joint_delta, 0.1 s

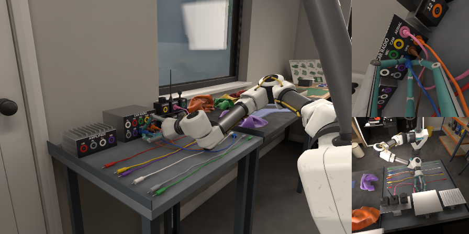R joints 130 42 -124 123 12 -70 -69, 827 -115 24, 94 0 -34, -34 0 -94, 6, tips 0 -19 198, 4 3 199, -4 2 199. Torso joints 100. Base. Camera 88 522 357, 64 -72 -26, -75 -66 0

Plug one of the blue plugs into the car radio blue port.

R499499500491502508497508t500514495i480488490m520488490 B500500500
